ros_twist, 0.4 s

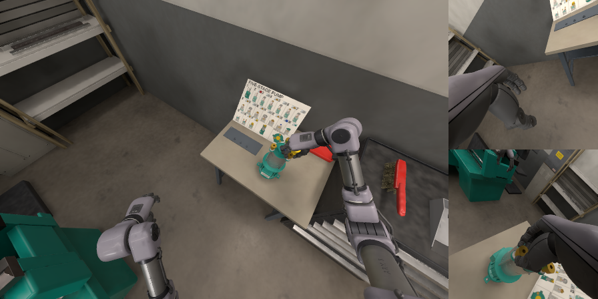R 480 -342 1053, -1 0 -100, 33 94 0, 19, tips 15 30 124, 22 62 125, 5 66 125, -11 40 66, -27 38 60. L 347 262 984, -1 6 -100, -100 2 1, 60, tips 15 -10 125, 24 -84 126, 5 -84 125, -14 -85 122, -36 -84 109. Base. Camera 225 -9 1643, 48 -7 -87, -14 -99 0

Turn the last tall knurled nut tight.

right_twist: {linear: {x: 0.003, y: 0.003, z: -0.002}, angular: {x: 0.00, y: 0.00, z: -2.15}}
right_gripper: {position: 0.000}
right_thumb: {thumb_x: 0.011, thumb_y: 0.077, thumb_z: -0.037}
right_index: {index_x: -0.003, index_y: -0.040, index_z: -0.016}
right_middle: {middle_x: 0.000, middle_y: -0.040, middle_z: -0.021}
right_ring: {ring_x: 0.000, ring_y: 0.000, ring_z: -0.014}
right_little: {little_x: 0.000, little_y: 0.000, little_z: -0.009}
left_twist: {linear: {x: 0.000, y: 0.000, z: 0.000}, angular: {x: 0.00, y: 0.00, z: 0.00}}
left_gripper: {position: 0.060}
left_thumb: {thumb_x: 0.000, thumb_y: 0.000, thumb_z: 0.000}
left_index: {index_x: 0.000, index_y: 0.000, index_z: 0.000}
left_middle: {middle_x: 0.000, middle_y: 0.000, middle_z: 0.000}
left_ring: {ring_x: 0.000, ring_y: 0.000, ring_z: 0.000}
left_little: {little_x: 0.000, little_y: 0.000, little_z: 0.000}
cmd_vel: {linear: {x: 0.000, y: 0.000}, angular: {z: 0.000}}
